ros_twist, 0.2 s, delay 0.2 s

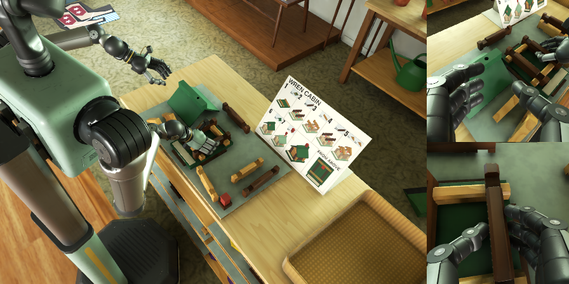R 505 -148 63, 62 -29 -73, -29 -95 13, 21, tips 0 -20 144, 23 17 146, 0 18 147, -23 17 147. L 538 144 240, 42 -69 -59, -85 -52 0, 36, tips 0 28 145, 23 -26 147, 0 -26 147, -23 -26 147. Base. Camera -156 -684 1181, 48 38 -79, 64 -77 2

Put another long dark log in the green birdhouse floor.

right_twist: {linear: {x: -0.003, y: 0.000, z: 0.086}, angular: {x: 0.00, y: 0.00, z: 0.00}}
right_gripper: {position: 0.044}
right_thumb: {thumb_x: 0.000, thumb_y: -0.030, thumb_z: 0.003}
right_index: {index_x: 0.000, index_y: 0.026, index_z: 0.000}
right_middle: {middle_x: 0.000, middle_y: 0.025, middle_z: 0.000}
right_ring: {ring_x: 0.000, ring_y: 0.031, ring_z: 0.000}
left_twist: {linear: {x: 0.000, y: 0.000, z: 0.000}, angular: {x: 0.00, y: 0.00, z: 0.00}}
left_gripper: {position: 0.036}
left_thumb: {thumb_x: 0.000, thumb_y: 0.000, thumb_z: 0.000}
left_index: {index_x: 0.000, index_y: 0.000, index_z: 0.000}
left_middle: {middle_x: 0.000, middle_y: 0.000, middle_z: 0.000}
left_ring: {ring_x: 0.000, ring_y: 0.000, ring_z: 0.000}
cmd_vel: {linear: {x: 0.000, y: 0.000}, angular: {z: 0.00}}
